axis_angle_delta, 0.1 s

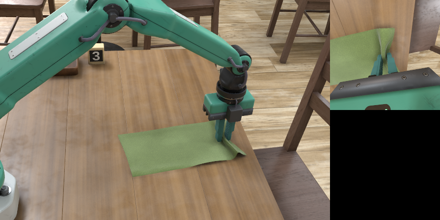R 564 166 14, 0 0 -100, 99 14 0, 14. Camera 263 -632 721, 14 78 -61, 99 -14 5

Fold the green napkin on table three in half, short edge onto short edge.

position: -0.4 0.0 -0.4; rotation: -0.35 0.94 0.00 0.7; gripper: 1.0
